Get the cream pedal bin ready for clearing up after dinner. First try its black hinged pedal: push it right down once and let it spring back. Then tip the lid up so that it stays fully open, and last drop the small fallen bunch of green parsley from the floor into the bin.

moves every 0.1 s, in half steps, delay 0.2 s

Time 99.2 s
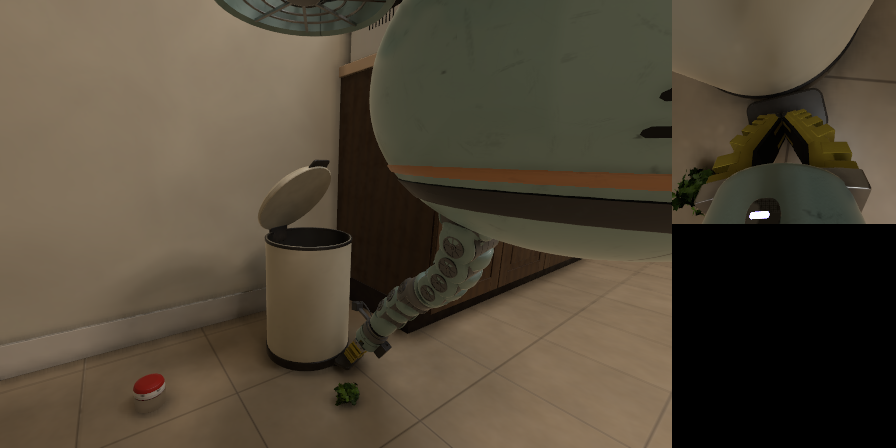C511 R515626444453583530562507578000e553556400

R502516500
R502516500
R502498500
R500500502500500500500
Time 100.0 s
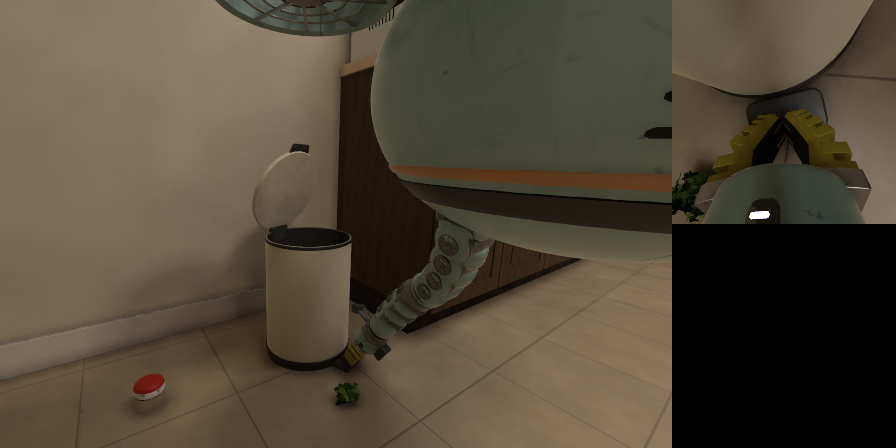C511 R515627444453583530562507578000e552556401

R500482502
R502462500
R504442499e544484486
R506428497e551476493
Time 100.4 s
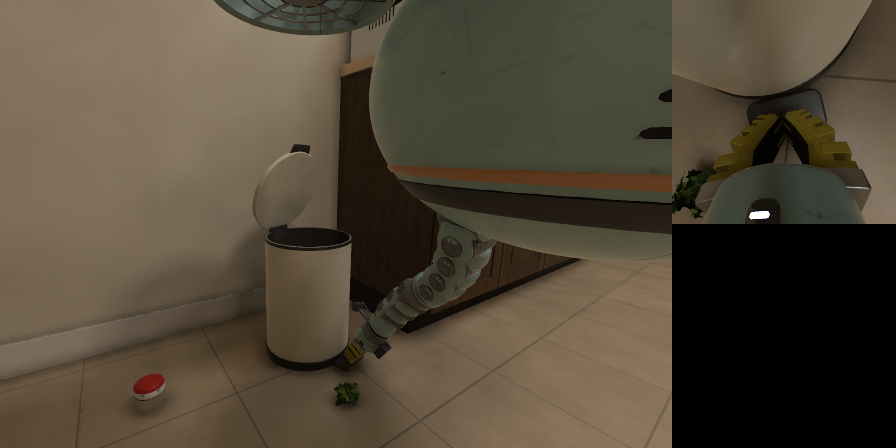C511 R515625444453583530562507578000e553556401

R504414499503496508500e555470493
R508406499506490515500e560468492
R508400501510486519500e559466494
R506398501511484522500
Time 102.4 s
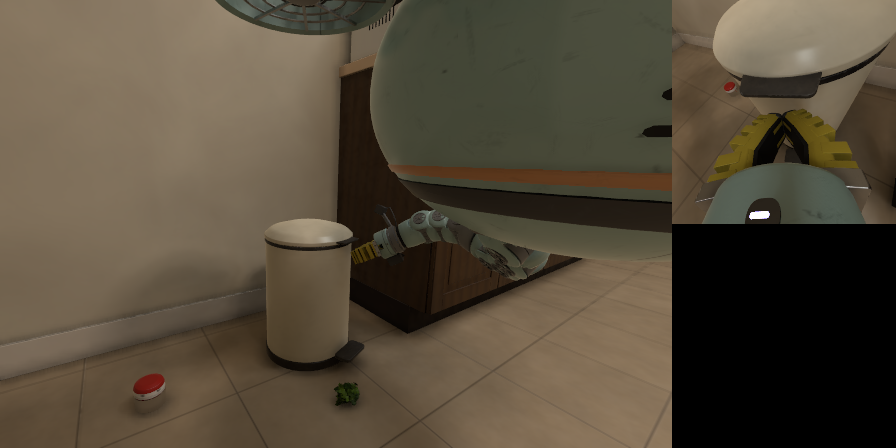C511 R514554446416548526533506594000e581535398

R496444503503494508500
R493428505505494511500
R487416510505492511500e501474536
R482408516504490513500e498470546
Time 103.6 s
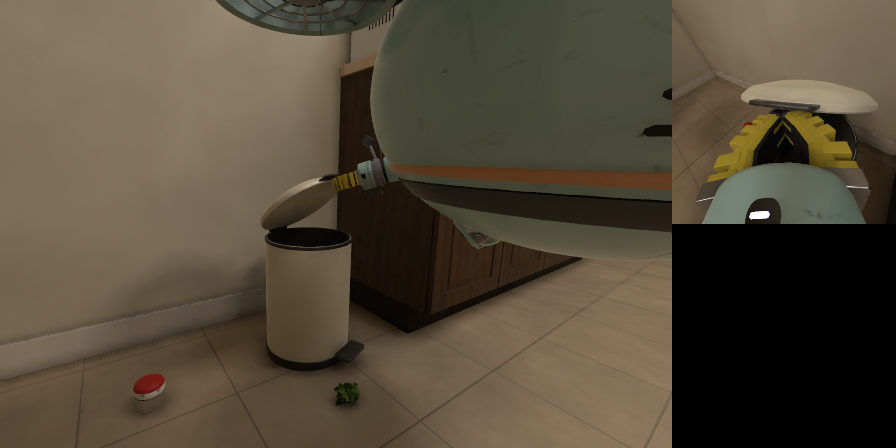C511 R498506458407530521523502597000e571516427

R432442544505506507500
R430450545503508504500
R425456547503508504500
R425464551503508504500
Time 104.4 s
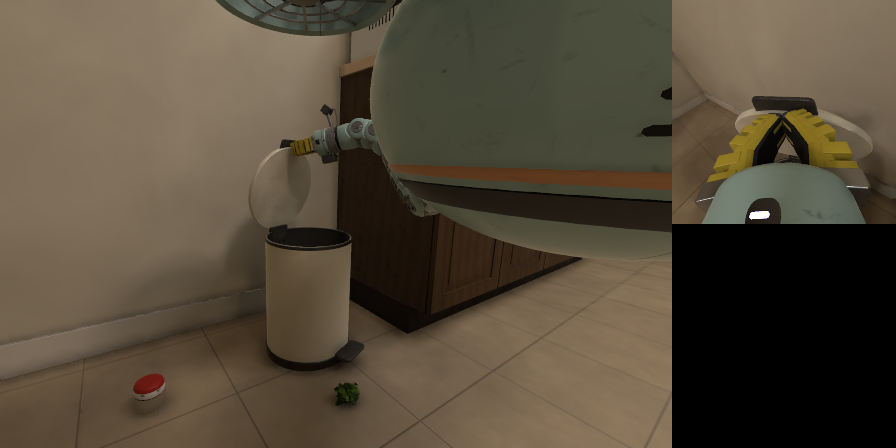C511 R467487478407524529530501595000e538501441

R456502531502506498500
R471502520502506500500
R487506510
hold
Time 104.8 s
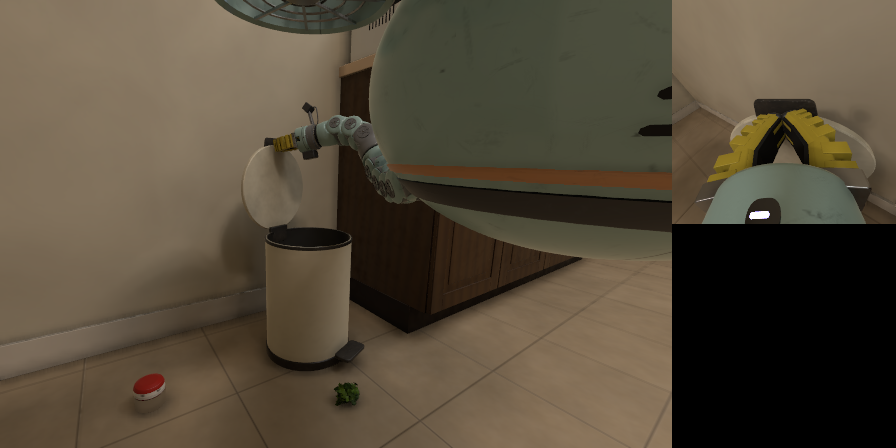C511 R457486484408523532533501594000e527498441

hold
hold
hold
hold
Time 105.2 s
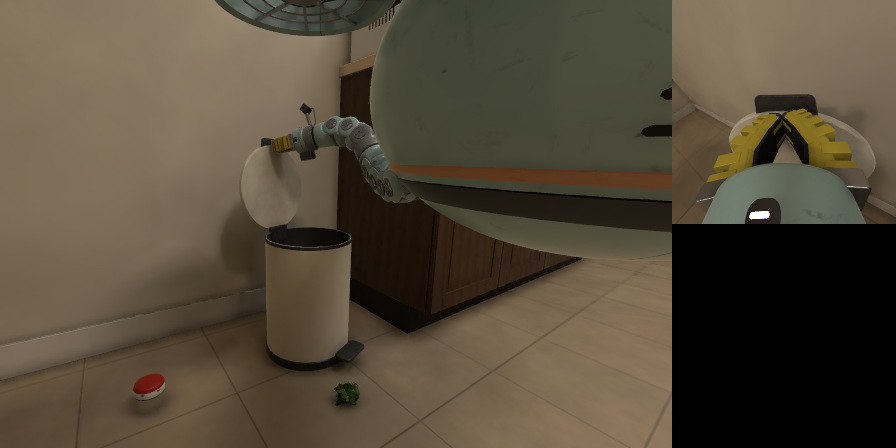C511 R456486485409522534535500594000e525498441

R517502490500500500540
R537508477500500500540
R556520459501498496540e570522491
R562528442499494494540
R542560427498486482540
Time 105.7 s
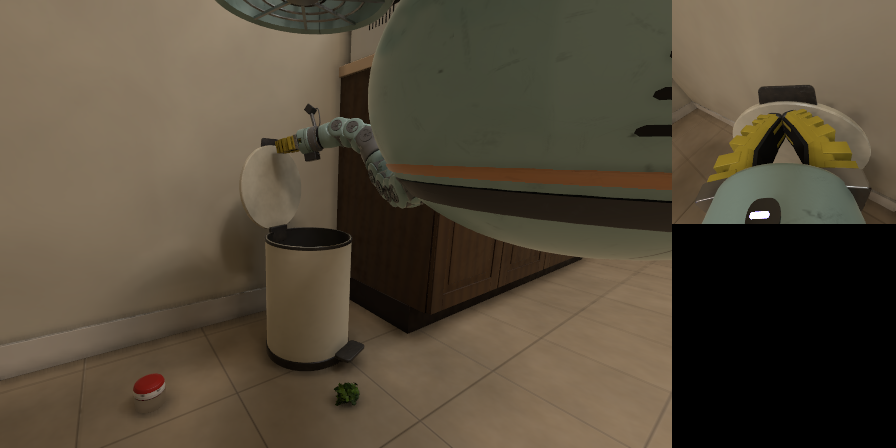C511 R463486480409521535536500593000e534501439

R519570418499482476540
R497564411499480474540
R485570413498478471540
R481568417498478471540e493508479
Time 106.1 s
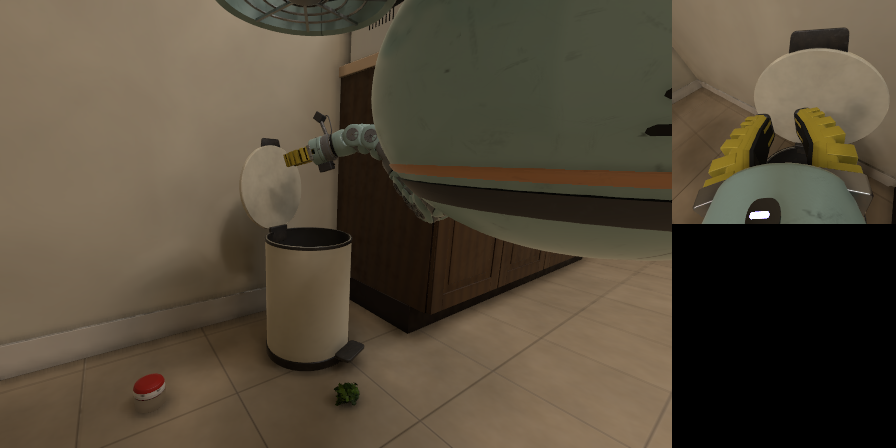C511 R469499463410536525525496597034e544506435

R481570415500478470534
R483570413500480470500
R483568413498480471500
R483566411498480471500
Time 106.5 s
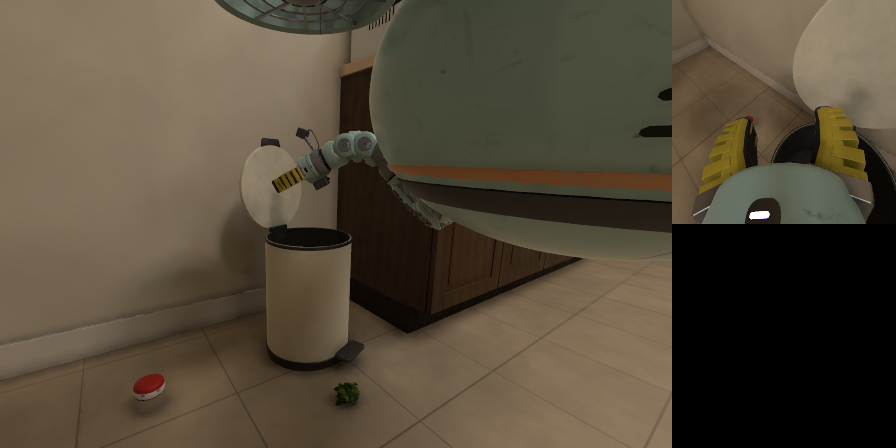C511 R465514445417554512510493599068e541508431

R485564411500482472500
R491564412500484472500e469510472
R493564412499484474500e470510470
R499564413499484474500
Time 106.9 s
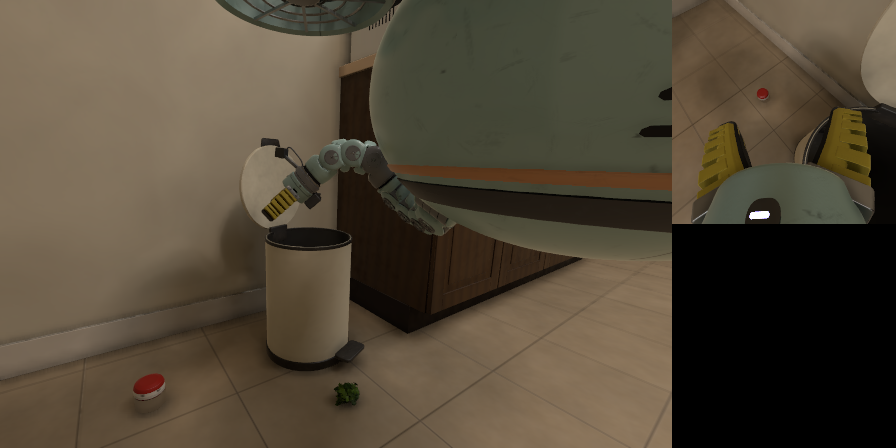C511 R462526429427568502497493600077e536511426

R505570416499484474500
R517578430499488474500
R530584443499490476500
R544590459499492476500
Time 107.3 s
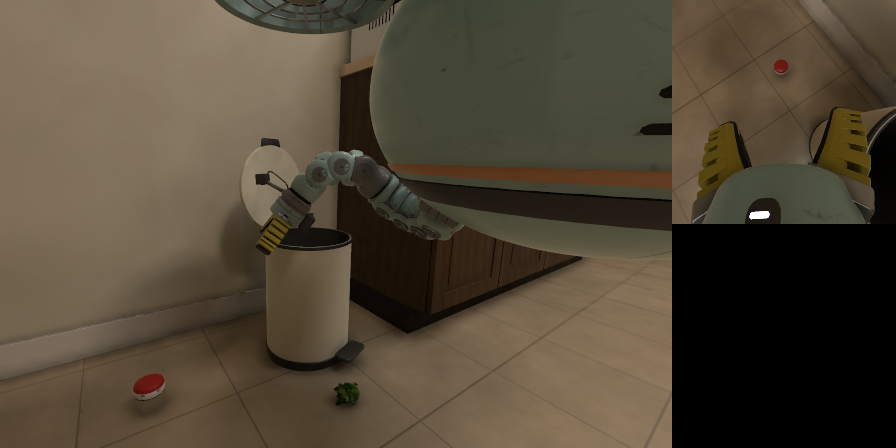C511 R462543409443582494484495599077e529516418

R554590473499494476500e524528483
R561590484501494476500
R564588490501496476500
R565588494501496476500
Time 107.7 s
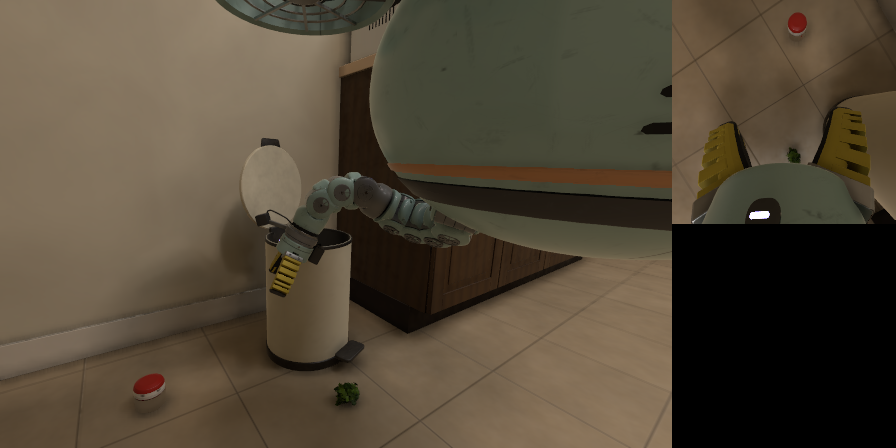C511 R471560403457590492479499598077e532522414

R567584497503498476500
R570584503503498474500
R572582507503498476500
R573580514505498476500e527518497
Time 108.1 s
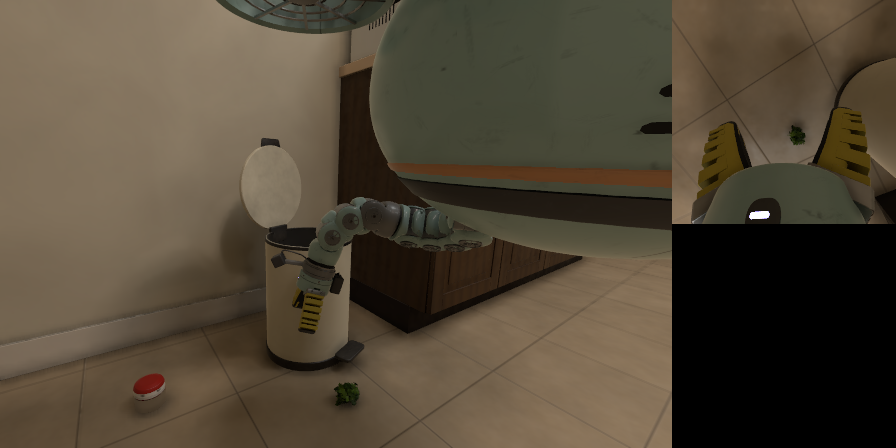C511 R487581402476597493476501597077e541529410

R572576521507498477500
R571568527509498479500
R563558528508498483500
R547544526506500487500
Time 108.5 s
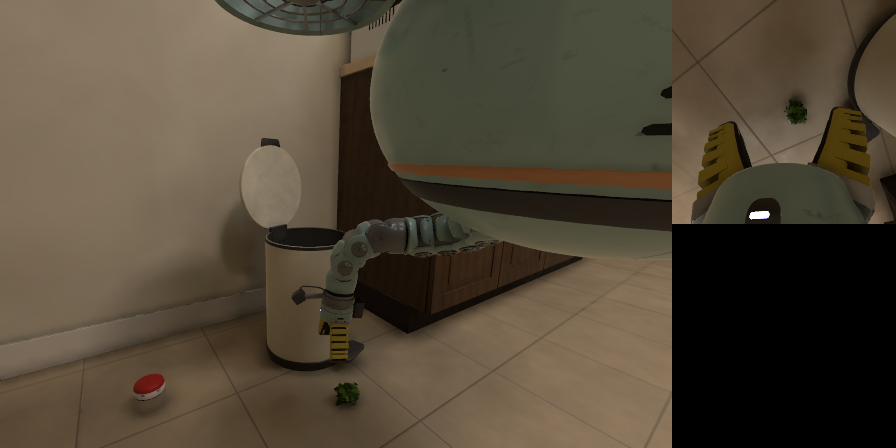C511 R501596405491599496475502597077e545533410

R532528518505500491500
R517512512503500494500
hold
R498500500
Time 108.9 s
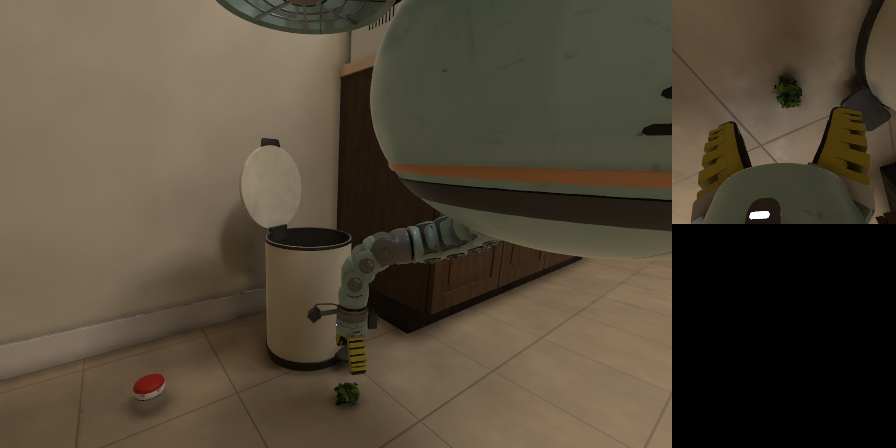C511 R510604410500600500475500597077e548536409

hold
R500502500
R500510502502494500500
R498522504502488500500
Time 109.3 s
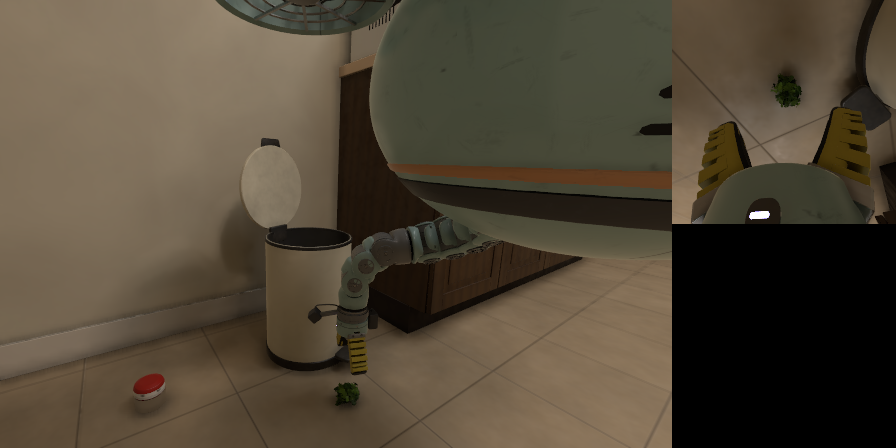C511 R510604410500600500475500597077e548536410

R495538507502482500500
R495550509502480502500
R495558507502482502500
R497564506500488500500
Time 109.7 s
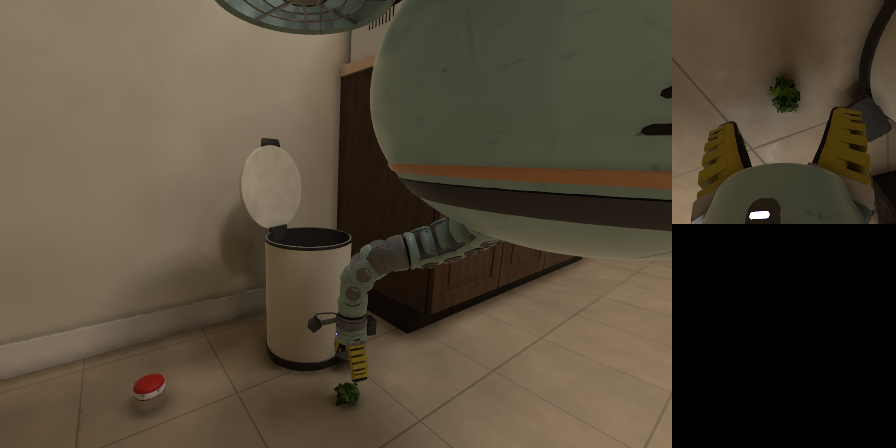C511 R510610411500600501465499594077e547538409

R498562504
R500554502502498502500
R500542500
R502532500
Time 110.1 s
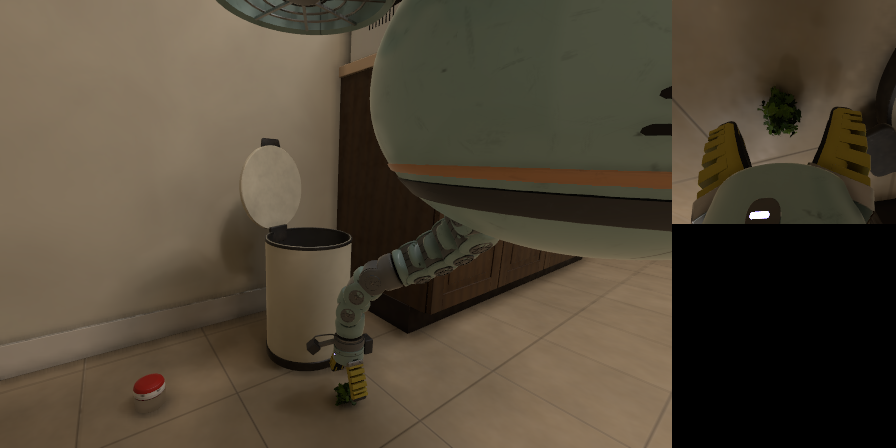C511 R509623412500600500459500591077e542545405

R500516500
hold
hold
hold
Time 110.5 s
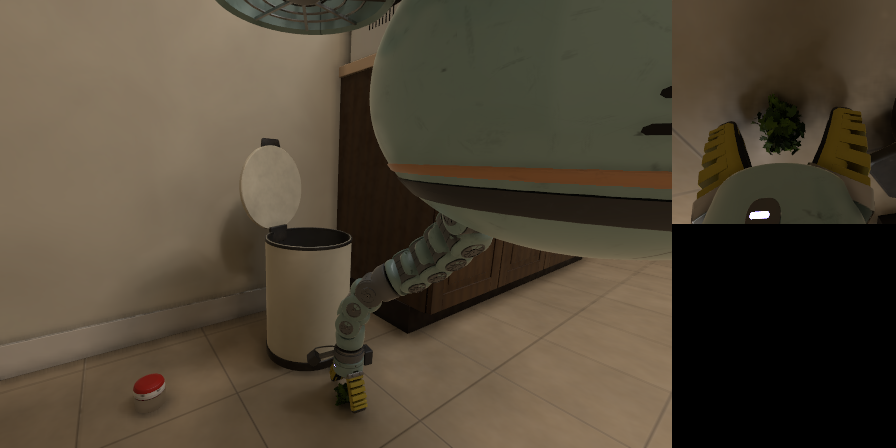C511 R509629412499600501458499591077e539549402

R500502500500500500466
hold
hold
hold
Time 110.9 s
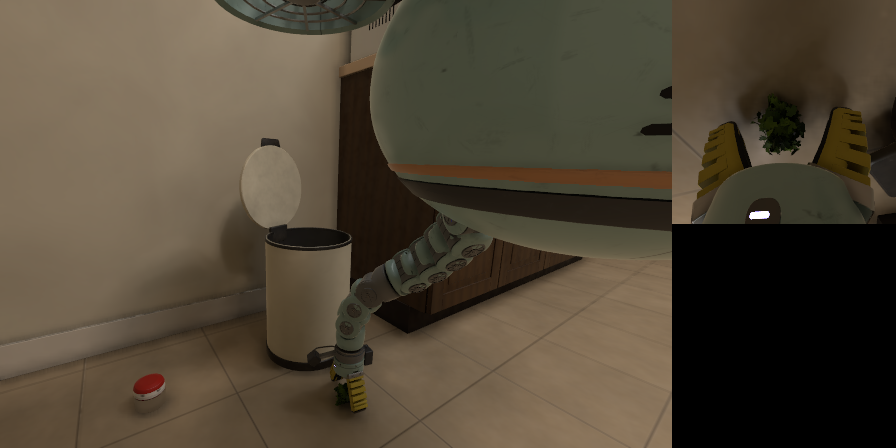C511 R509629412499600501458499591077e538549401

hold
hold
hold
hold
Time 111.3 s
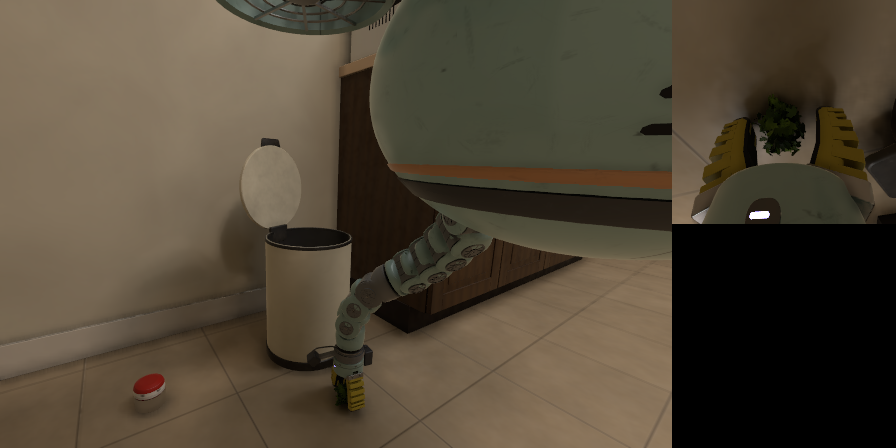C511 R509629412499600501458499591057e538549401

hold
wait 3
R500500500500500500492
hold
hold
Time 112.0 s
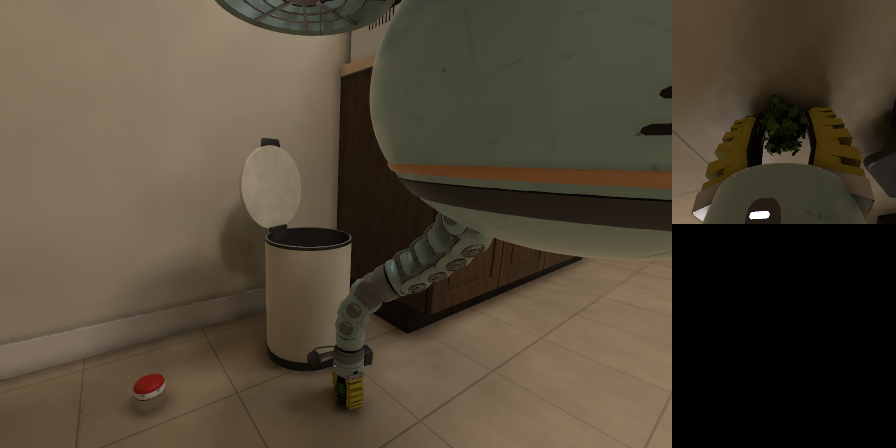C511 R509629412499600501458499591046e538549401

hold
hold
hold
R500500500500500500490
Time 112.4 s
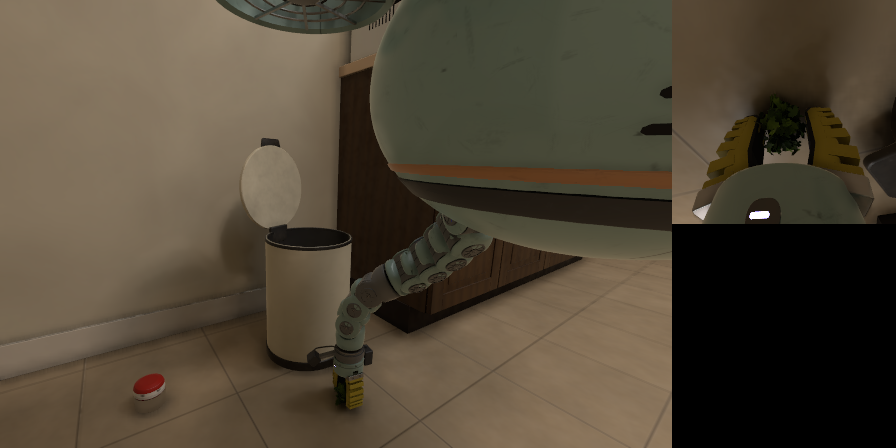C511 R509629412499600501458499591044e538549401

R500500500500500500490
R500500500500500500504
hold
R500500500500500500505
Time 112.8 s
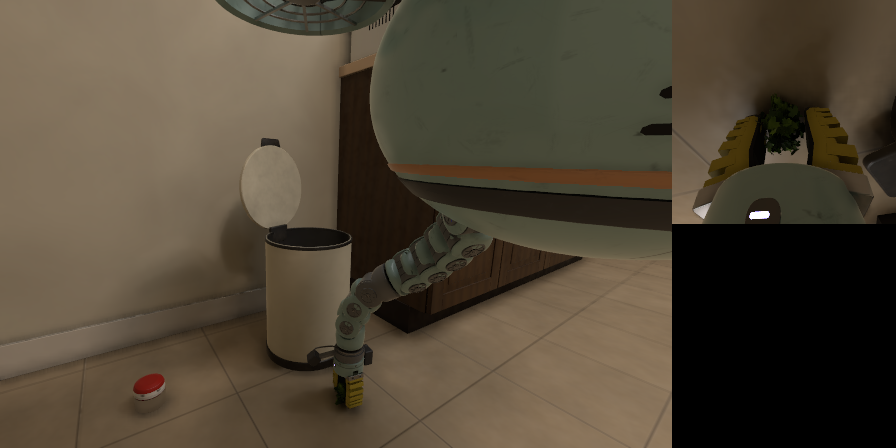C511 R509629412499600501458499591041e539549402

hold
R500500500500500500497
R500500500500500500496
R500500500500500500493
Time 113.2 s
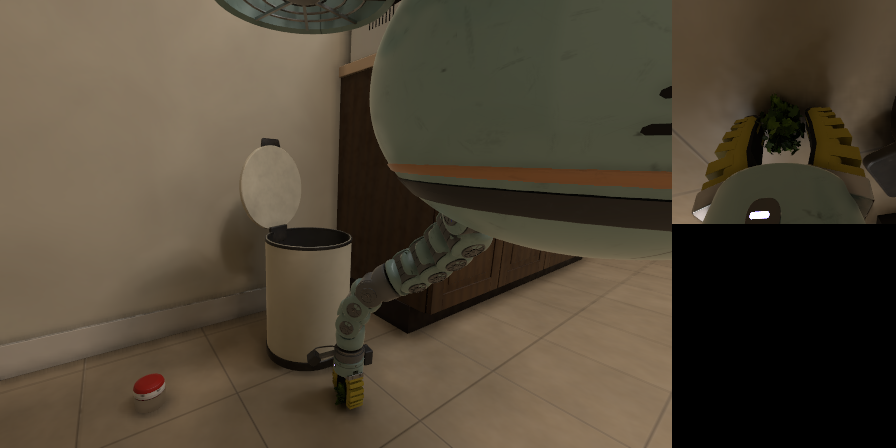C511 R509629412499600501458499591045e539549402

hold
R500502500
hold
R500502500500500500509
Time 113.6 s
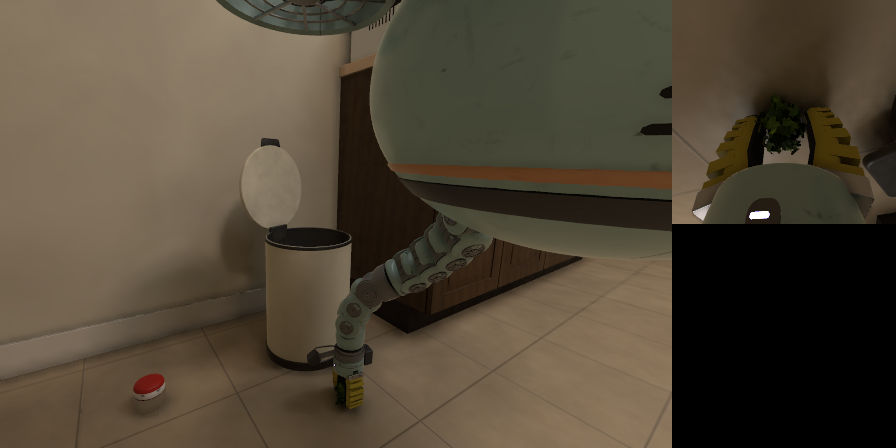C511 R509629412499600501458499591043e539549402

hold
hold
R500480502
R498456502e523476527
R498434500500500500507e526460536
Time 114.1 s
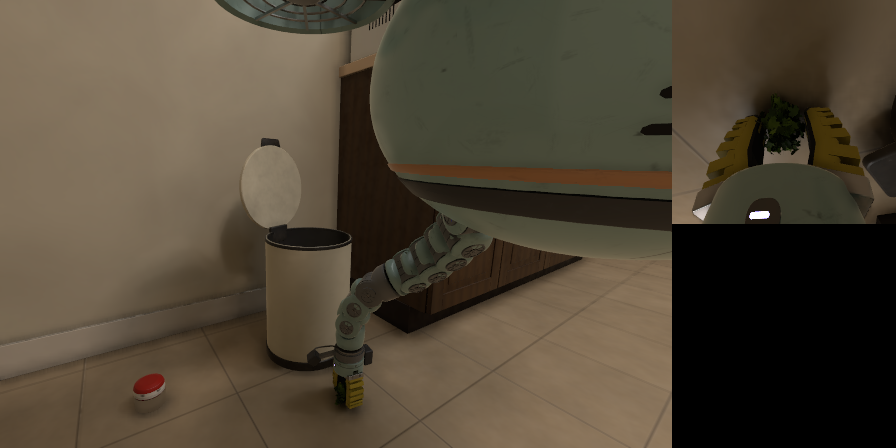C511 R509629412499600501458499591043e539549402

R495420493e520452533
R471424474496502503500e500458518
R443436454495504507500
R422440449494506511500
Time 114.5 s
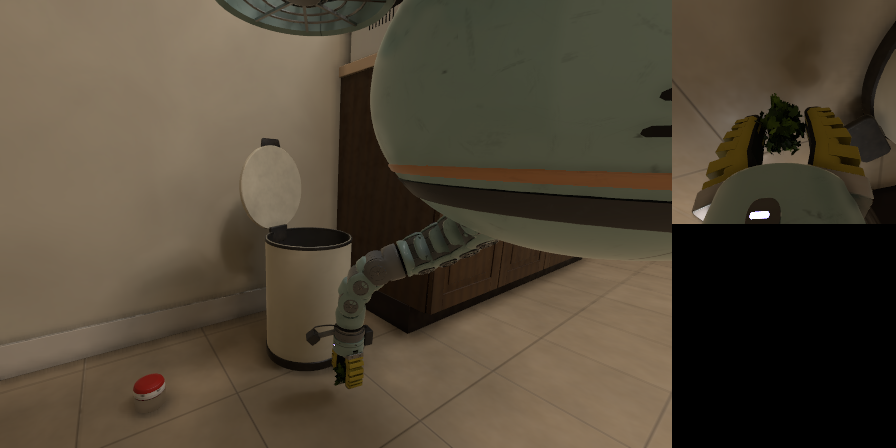C511 R507612410497600501458498591044e544539408

R413438456494504515500
R419430471494504515500
R425420486494502517500
R434414497493502519500
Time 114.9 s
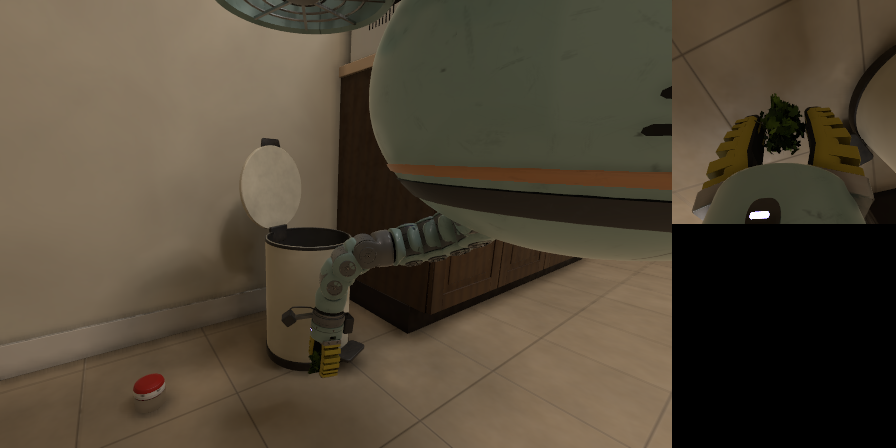C511 R490599401487599498462497592044e536535407

R437410500493500521500
R443406505495498520500
R446404509495498520500
R450402516497498522500
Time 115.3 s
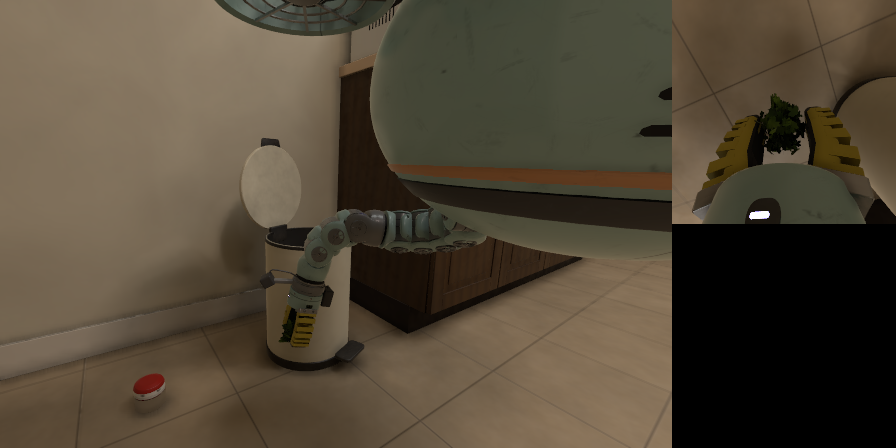C511 R477580401473596494462495592044e532528409

R455400518501496522500
R463398523503496523500e490452527
R466400528503496523500
R473402539505498523500
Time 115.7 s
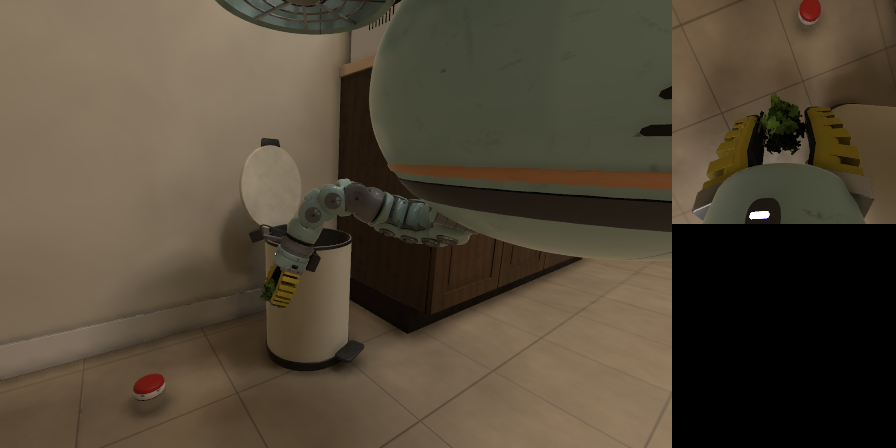C511 R468561404460591493462490592044e529523413

R479406550505500521500
R491414567506502519500
R504424579506502517500
R515436589504504515500
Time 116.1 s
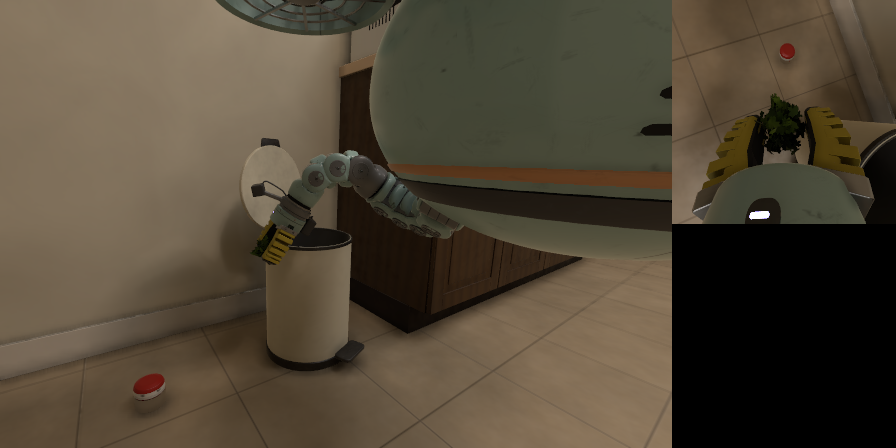C511 R463539414445583496464480591044e529511421

R522446594502506512500
R530464599503506510500e540480535
R535482601503506506500
R539502600503506504500
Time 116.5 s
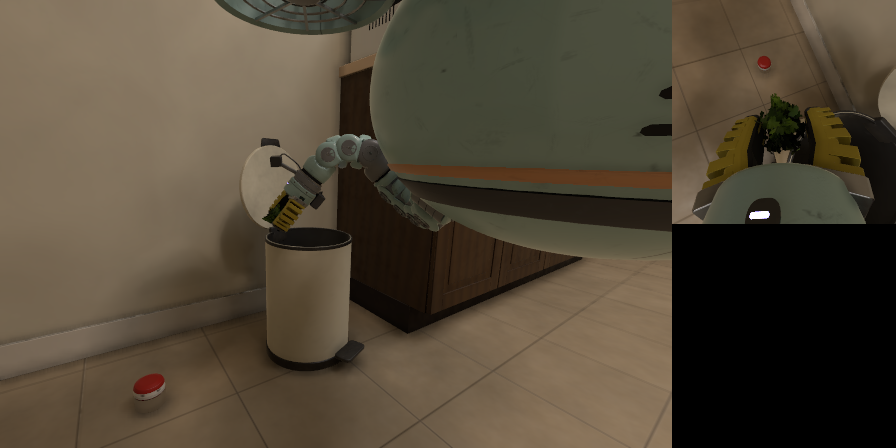C511 R467528431438578499468475592044e534507427

R540522594502506502500
R538542582502506500500
R533554569504506499500
R526550550
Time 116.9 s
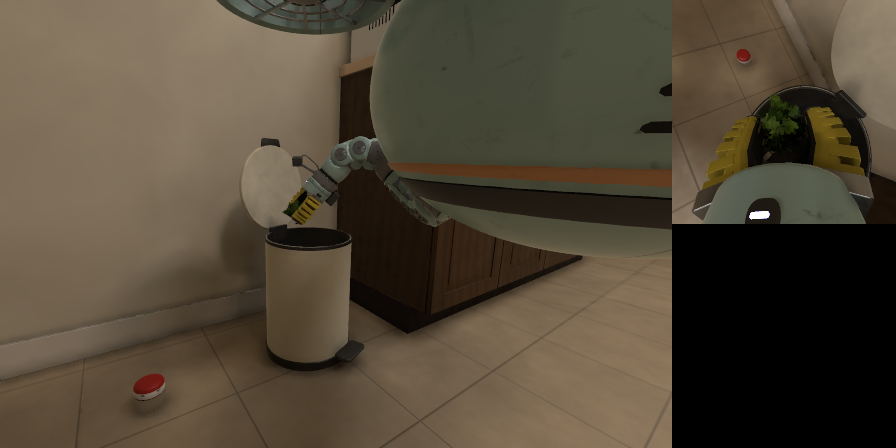C511 R475529452435576503472473592044e541507433

R516536532
R508518517502502498500
hold
hold
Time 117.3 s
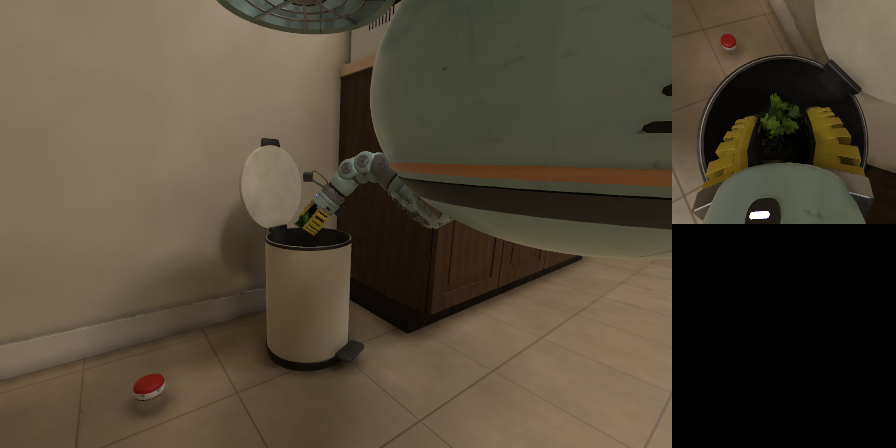C511 R480539462436577505474472593044e543512434

hold
R500500500500500500527
hold
R500500500
hold
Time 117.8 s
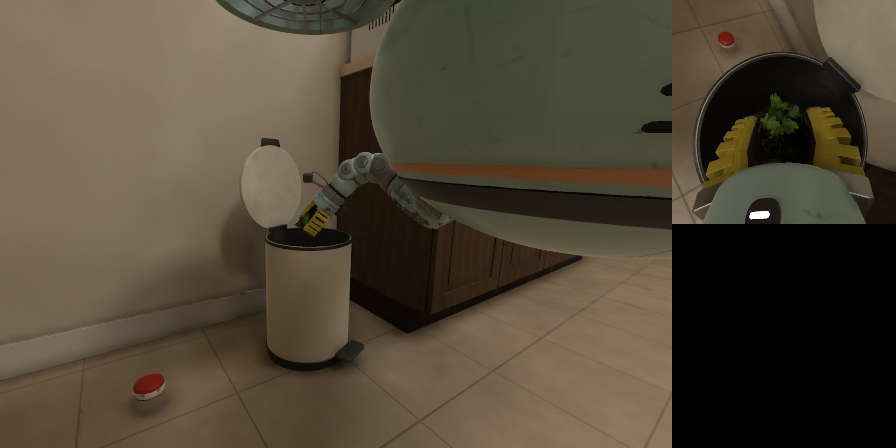C511 R480539462437577506474472592044e543512434

hold
hold
hold
hold
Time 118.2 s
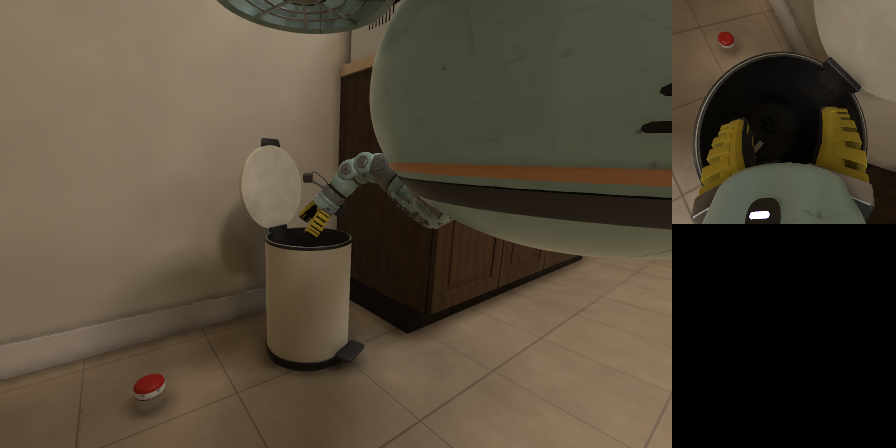C511 R480539462437577506474472593070e543512434

R500498500
R500486498497498506500
R501470496496494512500
R505448495496492516500
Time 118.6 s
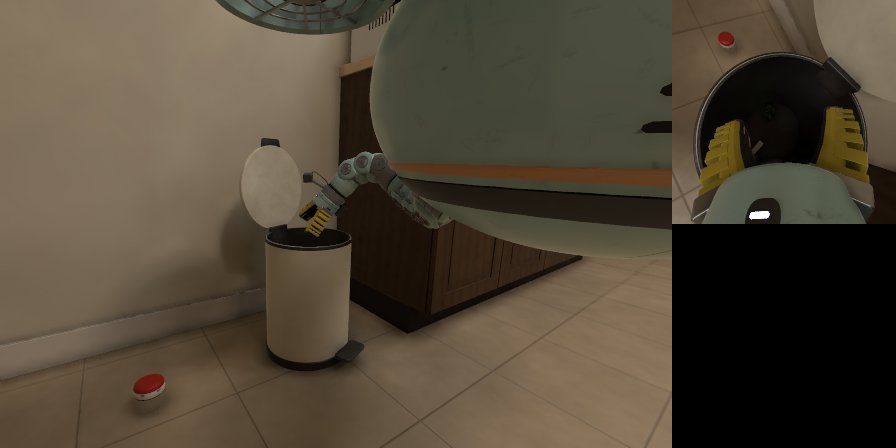C511 R480538462435576505474472593070e543512434

R511428491496490518500
R515418490496492516500
R519422490498494512500e528462516
R515438492499496508500e523464509
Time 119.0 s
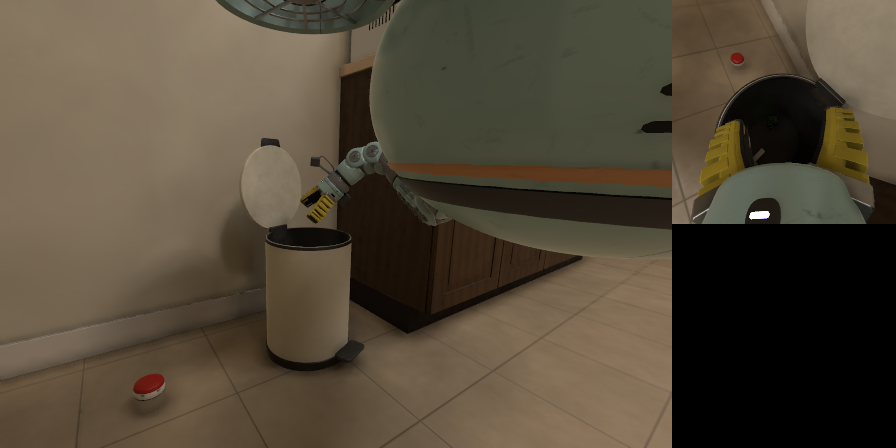C511 R482526460428569500472471592070e547509436

R511460493
R505480495
R500492498500500502500
hold
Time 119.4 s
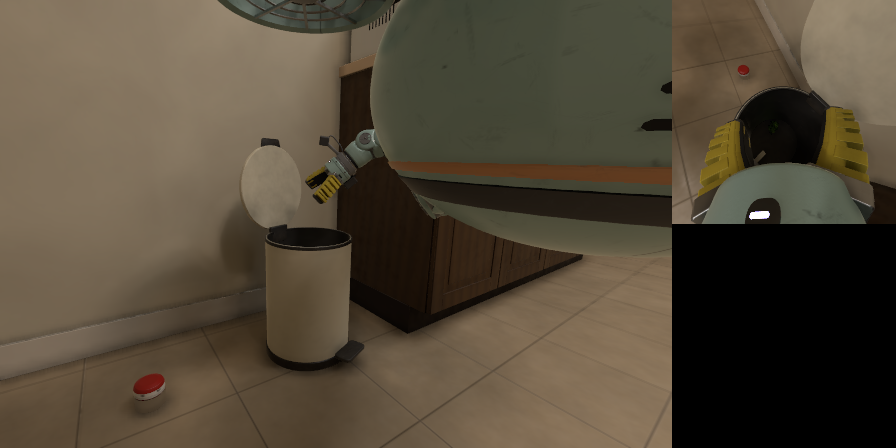C511 R485514458425566498472470591070e551502439

hold
hold
hold
hold
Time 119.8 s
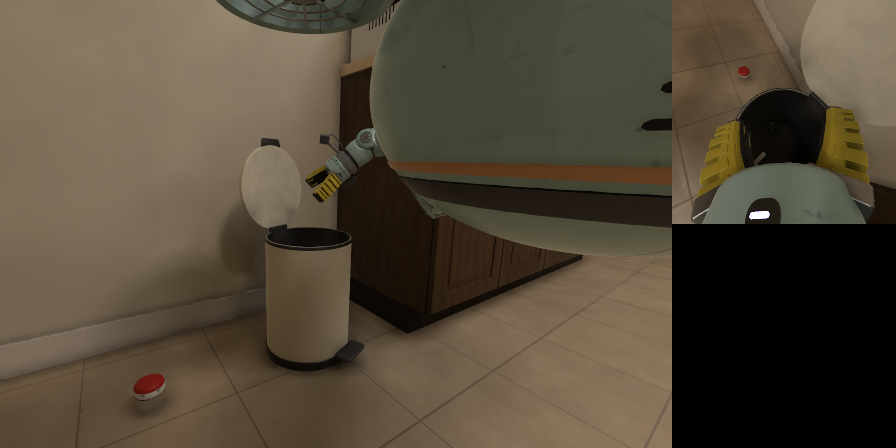C511 R485514458424565498472470591070e551502439

hold
hold
hold
hold
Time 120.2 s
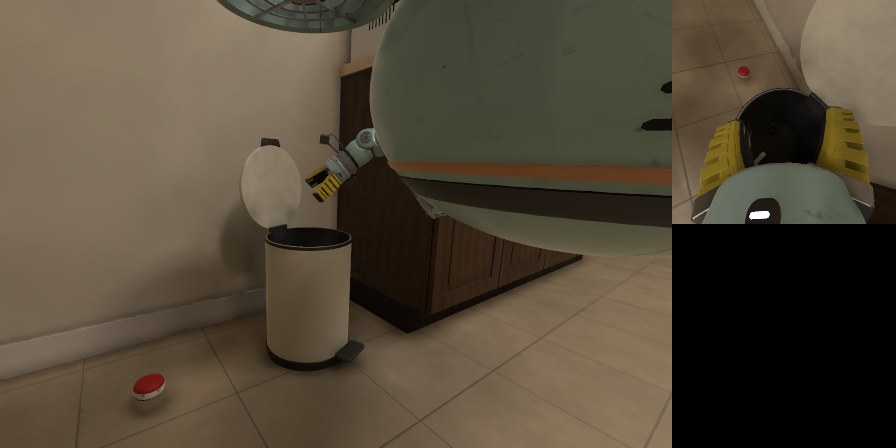C511 R485514458424565498472470591070e551502439

hold
